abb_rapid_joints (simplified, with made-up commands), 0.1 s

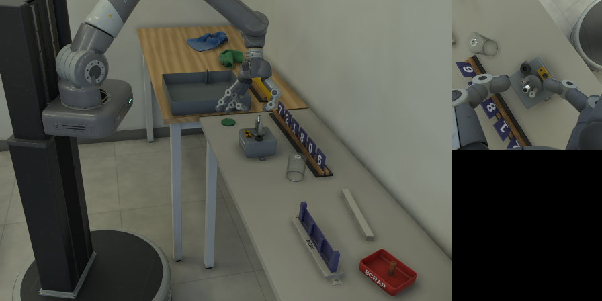R joints -55 37 -35 99 -27 66 -146, 580 146 162, 10 -47 -88, -92 29 -26, 49, tips 0 -37 158, 30 125 157, 0 35 161, -30 119 162. Torso joints 745. Base. Camera 590 -1248 829, -6 86 -51, 99 10 4
MoveAbsJ [-55.1,37.5,-34.6,98.5,-27.1,66.1,-146.3], v10, fine, tool0;
g_MoveTo 48.6;
Set_thumb [0.0,-37.0,158.2];
Set_index [30.3,124.6,156.8];
Set_middle [0.0,34.9,160.8];
Set_ring [-30.3,119.1,161.9];
Set_torso [744.9];
Set_base [0.0,0.0,0.0];

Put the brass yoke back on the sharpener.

MoveAbsJ [-51.0,34.3,-34.6,100.1,-15.5,64.9,-137.9], v200, fine, tool0;
g_MoveTo 48.4;
Set_thumb [0.0,-37.1,158.3];
Set_index [30.3,124.2,157.2];
Set_middle [0.0,35.2,160.9];
Set_ring [-30.3,122.6,158.5];
Set_base [-0.2,0.0,0.0];
